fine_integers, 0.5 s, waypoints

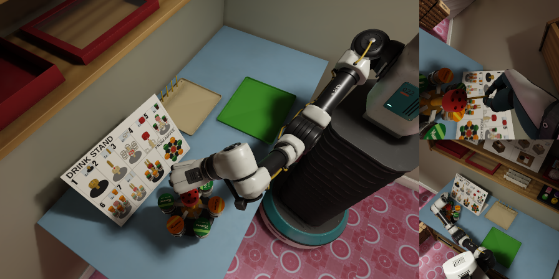R 691 -319 1084, -2 -48 -88, 95 -29 14, 0, tips 15 37 124, 16 54 126, 7 44 66, -10 41 60, -22 40 54. Base. Camera 819 -67 1745, -37 -38 -84, -72 69 0
69111,-31856,108443,22099,15713,-4213,0,1498,3738,12438,1627,5369,12595,654,4411,6644,-997,4086,5971,-2159,4035,5408,0,0,0

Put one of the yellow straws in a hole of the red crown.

69034,-31751,107917,22096,15707,-4210,0,1665,4355,12330,1751,4777,12411,651,4411,6633,-1008,4109,5960,-2058,4053,5427,-7,-11,1
